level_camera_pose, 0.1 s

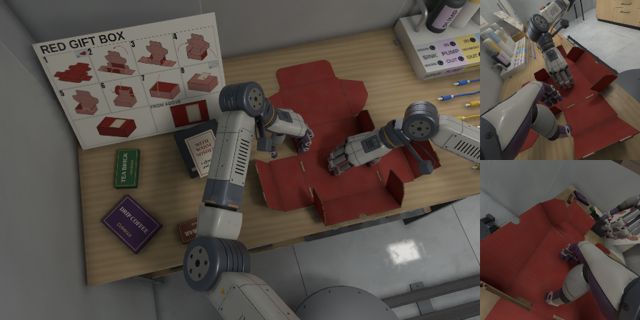R 305 905 339, -1 100 1, -97 -1 -25, 81, tips 16 -2 124, 20 92 125, 4 95 125, -13 95 121, -28 95 107. L 120 812 349, 5 98 -20, -97 0 -24, 55, tips 15 -13 125, 21 -82 126, 4 -83 125, -12 -83 122, -28 -78 109. Base. Camera 921, 0 93 37, 100 0 0
R576726335499600501403499475081t500500500i500500500m500500500r500500500l500500500 L530703337505598480403500476055t500500500i500500500m500500500r500500500l500500500 B500500500

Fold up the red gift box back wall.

R577731334500600500403500475079t499502500i501501500m501499501l500502499 L537703346507596471403500476045t500499500i500504500m500505500r500505500l500498500
